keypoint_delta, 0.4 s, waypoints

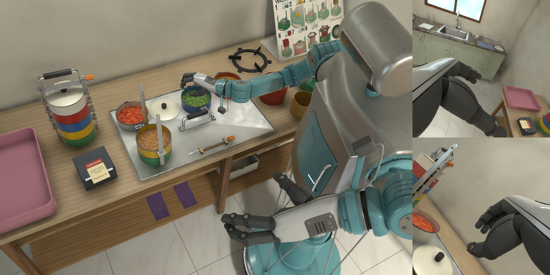R -34 957 1025, -60 74 30, -66 -67 33, 30, tips 15 24 124, 21 70 125, 5 69 125. L 100 511 294, -53 54 66, 74 -10 67, 96, tips 15 12 123, 21 -106 124, 4 -106 125. Base. Camera 1137, 3 77 64, 100 -4 0

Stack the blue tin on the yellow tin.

R594602559508502508505497517t500500500i500500500m500501500 L500500500 B500500500
